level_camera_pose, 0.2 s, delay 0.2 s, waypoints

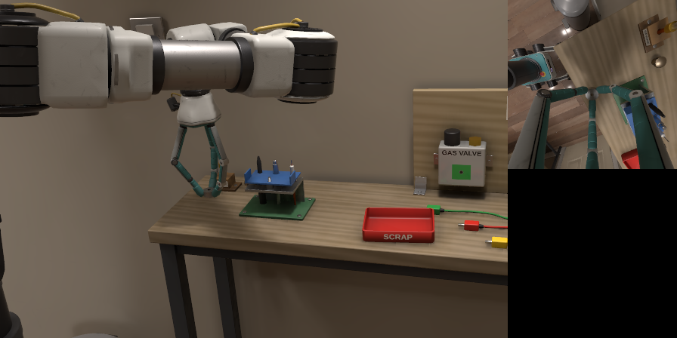R -142 519 1215, 0 100 -1, 97 0 25, 19, tips 0 -16 199, 14 7 199, -14 8 199. Base. Camera 597, -4 37 93, 100 10 0
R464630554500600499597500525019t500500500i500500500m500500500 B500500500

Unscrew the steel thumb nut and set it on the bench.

R462640554500600500600500500005t500513496i483489493m516488493 B501500500
